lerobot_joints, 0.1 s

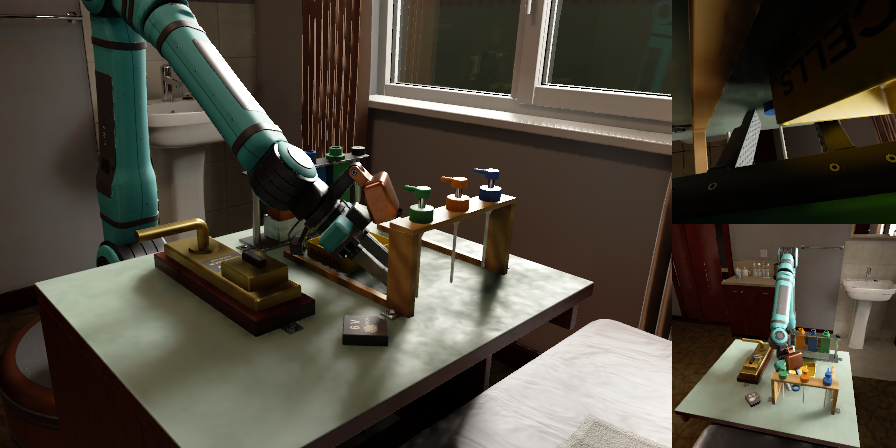R joints -4 0 127 73 26 -94, 707 135 15, 61 46 -64, -60 80 0, 53. Camera 1263 -512 386, -68 65 -33, 69 73 1
{"j1.pos": -3.6, "j2.pos": -0.2, "j3.pos": 127.2, "j4.pos": 73.1, "j5.pos": 26.1, "j6.pos": -94.3, "grip.pos": 48}

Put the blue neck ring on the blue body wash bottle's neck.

{"j1.pos": -3.6, "j2.pos": -0.2, "j3.pos": 127.2, "j4.pos": 73.0, "j5.pos": 26.2, "j6.pos": -94.1, "grip.pos": 12}
